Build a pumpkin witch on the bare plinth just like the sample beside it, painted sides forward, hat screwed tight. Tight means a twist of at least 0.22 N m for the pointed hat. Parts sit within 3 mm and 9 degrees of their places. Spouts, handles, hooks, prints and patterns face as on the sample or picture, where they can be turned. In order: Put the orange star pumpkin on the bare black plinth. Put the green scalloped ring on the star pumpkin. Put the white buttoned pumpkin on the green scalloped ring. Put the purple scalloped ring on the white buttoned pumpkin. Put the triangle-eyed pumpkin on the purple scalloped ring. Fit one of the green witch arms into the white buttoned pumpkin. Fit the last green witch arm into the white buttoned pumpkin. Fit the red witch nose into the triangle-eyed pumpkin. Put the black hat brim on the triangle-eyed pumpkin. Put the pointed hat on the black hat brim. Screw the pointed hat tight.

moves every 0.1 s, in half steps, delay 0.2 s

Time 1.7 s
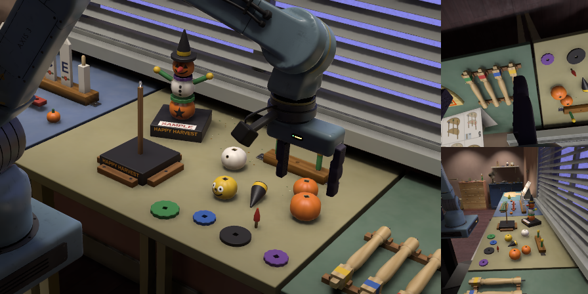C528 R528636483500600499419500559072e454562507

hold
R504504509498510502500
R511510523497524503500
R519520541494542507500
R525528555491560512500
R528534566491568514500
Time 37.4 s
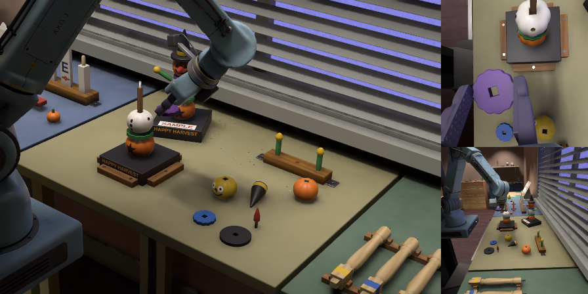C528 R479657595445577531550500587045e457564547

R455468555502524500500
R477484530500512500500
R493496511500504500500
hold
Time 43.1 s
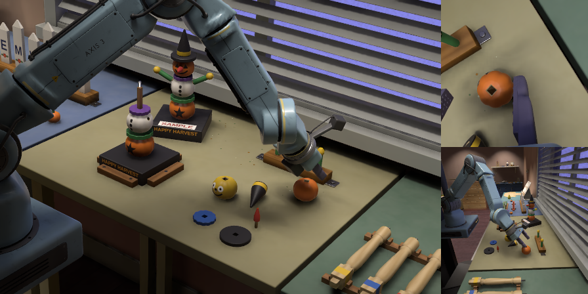C528 R560689578554576536556500417071e479588558

R499520504
R499536506
R497546505
R497550505
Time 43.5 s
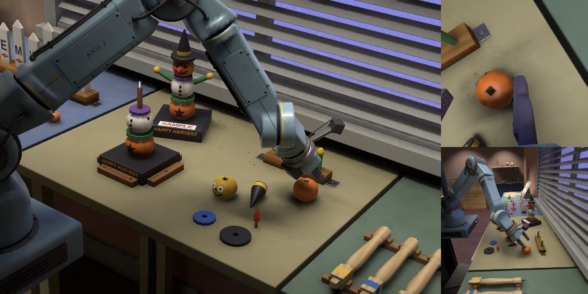C528 R560692579553576536556500417071e480589559

R497544505500500500489
R497530505
R497518505
hold
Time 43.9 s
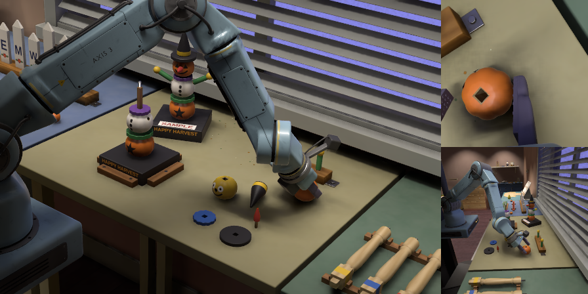C528 R559702580553577536556500417069e483596564

hold
hold
R500500500500500500460
R500500500500500500460
R500500500500500500460
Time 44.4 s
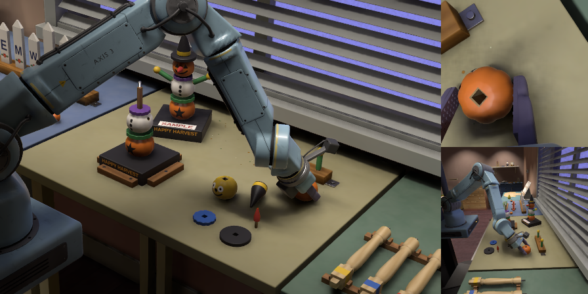C528 R559703581553576536556500417060e483598566

R500500500500500500460
R500500500500500500490
R500500500500500500490
R500500500500500500490
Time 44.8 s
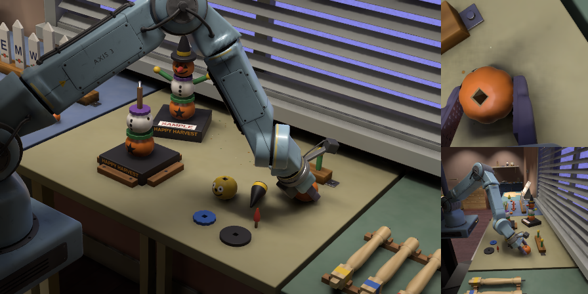C528 R559703581553576536556500417051e483598566

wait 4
R495480503500494500500
R484460509500484500500e491462469
R459448517500462500500
R438446527500442500500
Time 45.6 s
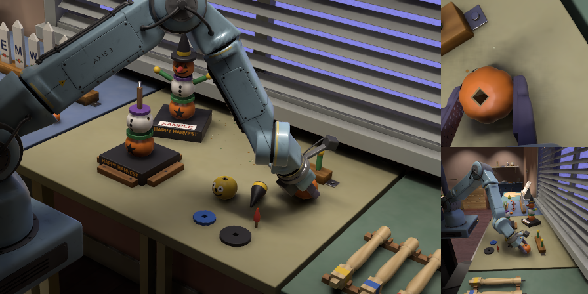C528 R558700581552576538559500419050e483597565

R427446533500432500500
R420446535500428502500
R419450533500430502500
R417452532500430502500
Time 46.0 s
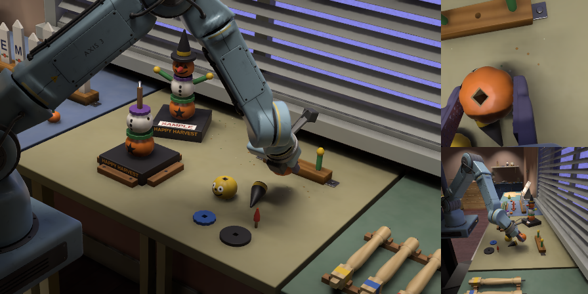C528 R545688587532576556587499451050e479586555

R417454532500428502500
R417454530500428502500
R415454530500428502500
R415454530500428500500
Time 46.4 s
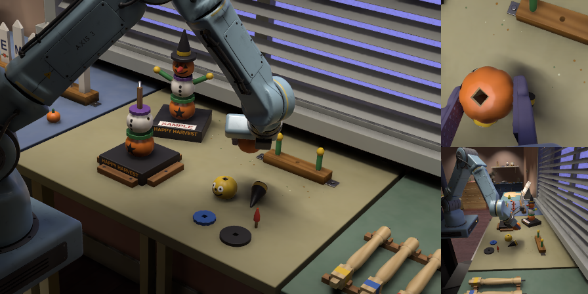C528 R527678594500577564600500501050e474579551

R415454530500428500500
R416456526500430502500
R416456526500428502500
R416456526500428502500
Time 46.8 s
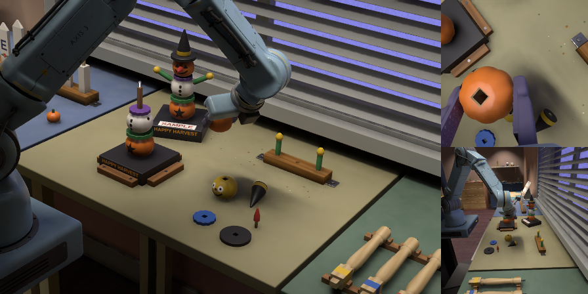C528 R510668600468577555586500551050e470574551

R418458527500428502500
R418458527500428502500
R419458525500430500500
R420460525500430500500
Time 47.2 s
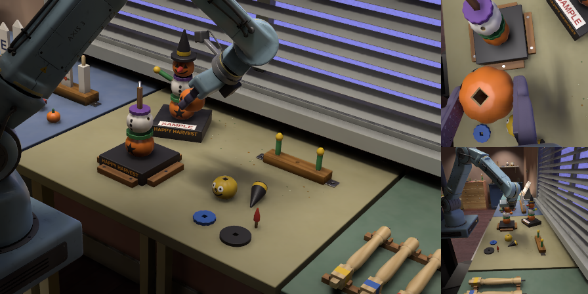C528 R490658606442577527542500591050e464572556

R420460525500430502500
R425464524500432502500
R439470517500446500500
R458480513500462500500
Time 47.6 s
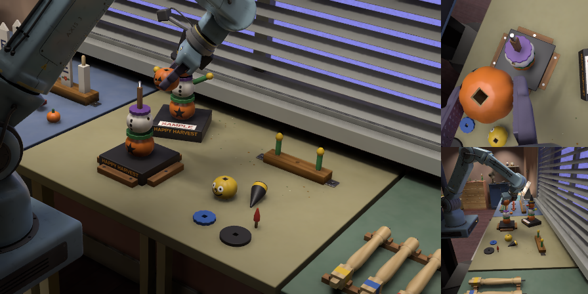C528 R475650611436577499498501600050e460570560

R478490507500480500500
hold
hold
R500500500500500502500
